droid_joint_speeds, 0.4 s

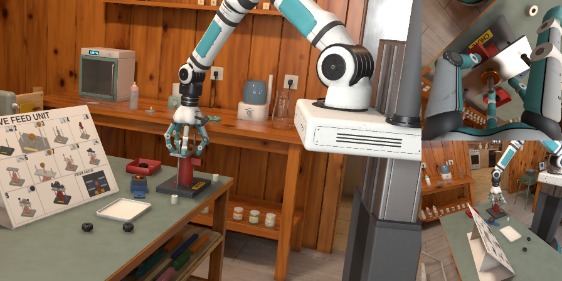R joints 37 45 100 2 35 -24, 493 -325 138, 1 2 -100, 97 -26 0, 73, tips 0 -44 147, 109 -35 133, 26 36 146, -26 36 146, -110 -36 132. Torso joints 810. Camera 313 1421 565, 6 -97 -22, -99 -7 8

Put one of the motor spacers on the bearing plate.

[0.00, -0.13, 0.03, 0.00, 0.09, 0.00, 0.54, 0.000, 0.000, 0.000, 0.004, -0.001, -0.004, 0.000, 0.000, 0.000, 0.000, 0.000, 0.000, -0.003, 0.000, -0.003, 0.000]
